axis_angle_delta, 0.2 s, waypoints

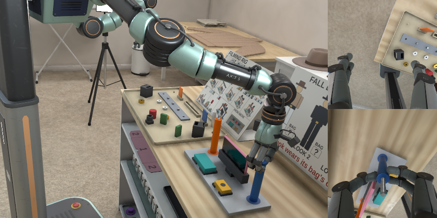R 342 -744 129, 0 0 -100, -99 -14 0, 16, tips 0 -17 129, 12 16 131, -12 16 131. L 567 183 218, 0 0 -100, 0 -100 0, 126, tips 0 75 145, 12 -74 147, -12 -74 147. Base. Camera -386 -1187 643, 57 71 -41, 80 -60 8

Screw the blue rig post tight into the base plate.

right rotation: 0.00 0.00 -1.00 26.0; gripper: 0.2; thumb: 0.0 0.5 -0.2; index: 0.0 -0.5 -0.2; middle: 0.0 -0.5 -0.2
left position: 0.1 0.0 0.0; rotation: 0.34 0.94 0.06 0.4
base: 0.0 0.1 0.0
